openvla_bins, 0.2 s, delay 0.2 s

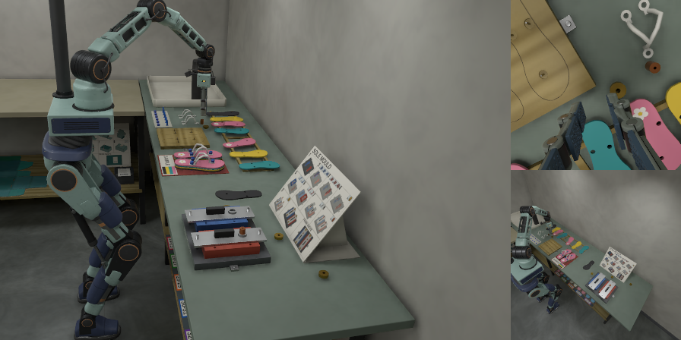R -246 -286 2319, -7 91 40, -1 -40 92, 31. Base. Camera 1559, 8 -91 -41

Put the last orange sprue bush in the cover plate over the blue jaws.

125 117 154 130 127 127 57 128 128 128
